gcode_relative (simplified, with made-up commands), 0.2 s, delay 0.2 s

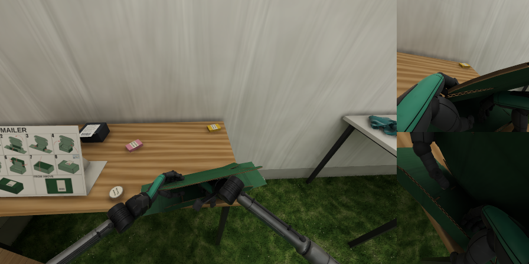R 420 -52 799, -2 -2 -100, 90 43 -3, 57, tips 15 11 124, 21 83 126, 4 83 125, -13 82 122, -28 84 109. L 435 52 868, 20 -83 -52, -97 -8 -24, 40, tips 15 -20 124, 21 -74 125, 4 -76 125, -11 -79 122, -25 -78 108. Base. Head -2 36. Camera 105 -4 1397, 78 -3 -62, -3 -100 0

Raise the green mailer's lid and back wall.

T1 G91 G1 X0.0 Y0.0 Z0.0 A0.0 B0.0 C0.0 S54.8
T1 M100 (index) 0.0 -1.3 -0.2
T2 G91 G1 X11.7 Y3.6 Z11.2 A-0.2 B-0.2 C1.3 S38.6
T2 M100 (middle) 0.3 1.2 0.2
T2 M100 (ring) -0.1 2.1 -0.2
